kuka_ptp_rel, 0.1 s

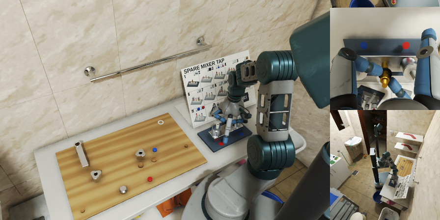R joints 114 -58 19 120 0 41 -69, 180 -428 71, 0 0 -100, 97 22 0, 20, tips 0 -19 128, 111 0 149, 0 20 127, -102 0 153. Torso joints 595. Base. Camera 55 463 916, 34 -66 -67, -88 -47 2

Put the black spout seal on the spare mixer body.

PTP_REL {A1 -0.11, A2 0.16, A3 1.08, A4 0.22, A5 0.00, A6 -1.29, A7 -0.05}
GRIP(5.8)
